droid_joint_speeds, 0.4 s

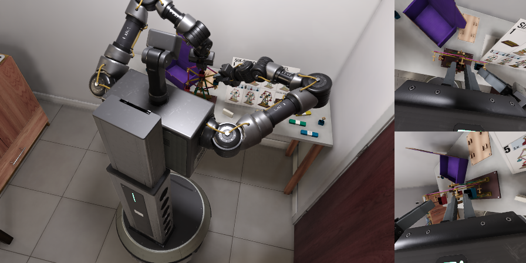R joints 106 37 -107 122 -29 -1 -10, 493 -36 203, 18 73 -66, 19 -68 -71, 14. L joints 132 0 -108 114 -71 14 36, 474 40 252, 36 10 -93, 27 -96 0, 21. Torso joints 561. Base. Camera -501 -404 1174, 54 25 -80, 47 -88 5

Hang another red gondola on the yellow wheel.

[0.00, 0.00, 0.00, 0.00, 0.00, 0.00, 0.00, 0.89, 0.00, -0.01, -0.06, -0.03, 0.05, -0.01, -0.02, 0.83, 0.000, 0.000, 0.000, 0.000]
